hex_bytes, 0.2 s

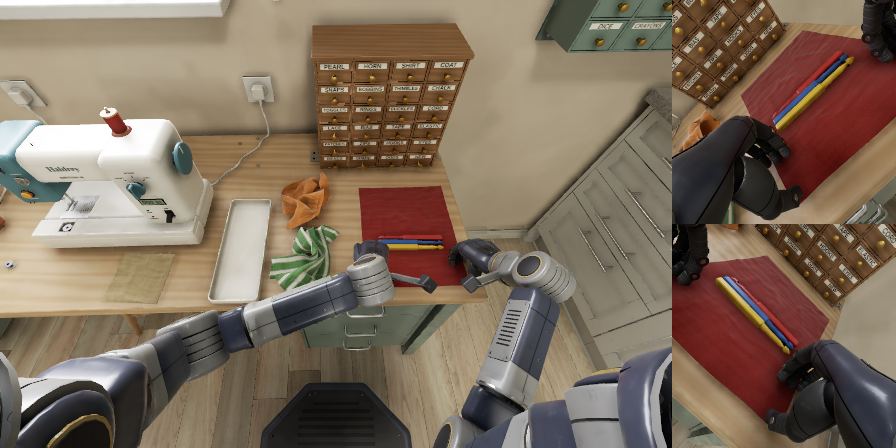R 300 659 319, -1 100 2, -22 -2 97, 36, tips 15 21 124, 21 72 125, 4 72 125, -12 73 122, -28 75 109. L 94 658 316, 1 100 3, -18 3 -98, 36, tips 15 -21 124, 21 -72 126, 4 -72 125, -12 -73 122, -28 -75 109. Base. Head 0 55. Camera 904, 0 82 57, 100 0 0

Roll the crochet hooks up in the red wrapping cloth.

7FE7FF825800800800A0E80080080080080080080080080080080080080080080080580281B8008008009E7800800800800800800800800800800800800800800800800800800800800
